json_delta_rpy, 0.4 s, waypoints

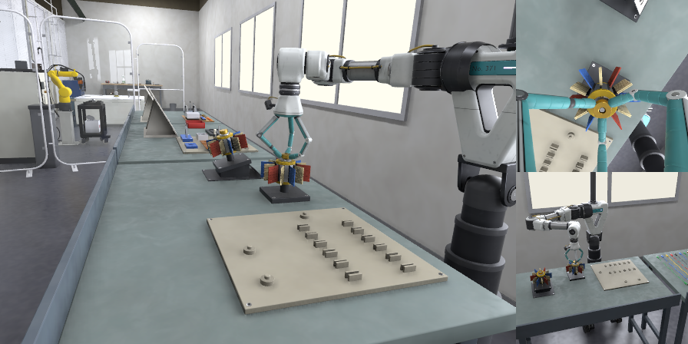R 433 -333 939, 0 0 -100, -99 16 0, 25, tips 0 -18 166, 17 9 166, -17 10 166. Base. Camera 911 566 1179, -39 -89 -25, -92 39 4

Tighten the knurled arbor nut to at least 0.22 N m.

{"arm": {"position": {"x": 0.2, "y": 0.5, "z": 0.6}, "rotation": {"roll": -0.2, "pitch": -0.2, "yaw": -64.7}, "grip": 0.06, "thumb": {"thumb_x": 0.0, "thumb_y": 7.1, "thumb_z": -3.2}, "index": {"index_x": -11.0, "index_y": -4.0, "index_z": -5.0}, "middle": {"middle_x": 10.1, "middle_y": -7.0, "middle_z": -5.0}}, "base": {"forward": 0.1, "left": 0.0, "turn_left": 0.0}}
